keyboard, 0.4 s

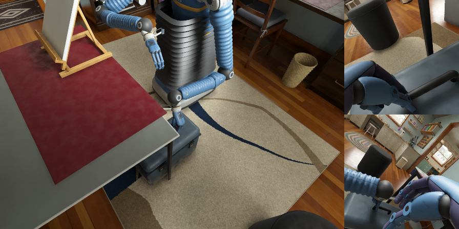R -55 795 929, 20 94 -28, 29 -33 -90, 43, tips 15 12 144, 23 71 142, 6 71 142, -10 72 137. L 27 1101 655, -32 94 -14, -68 -12 72, 4, tips 16 -24 145, 15 -48 143, 7 -38 70, -10 -35 58. Camera 1462, 2 81 58, 100 -3 0

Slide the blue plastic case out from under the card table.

L> d69 w48 i4 l5 x4
